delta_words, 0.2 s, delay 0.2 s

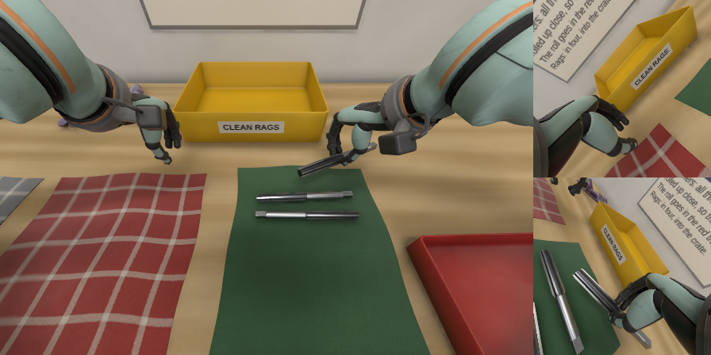R 129 237 245, -1 100 0, -43 0 90, 13, tips 13 27 104, 18 52 105, 3 53 105. L -160 219 238, 0 100 0, 1 0 -100, 23, tips 12 -21 105, 18 -57 106, 3 -57 105. Base. Head 0 28. Camera 297, 0 77 63, 100 0 0

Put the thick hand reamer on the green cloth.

R left 31 down 9 near 8 cw 13 close 12t500514496i500490497m500496498 L right 0 open 1t500500500i500499500m500500500 B500500500
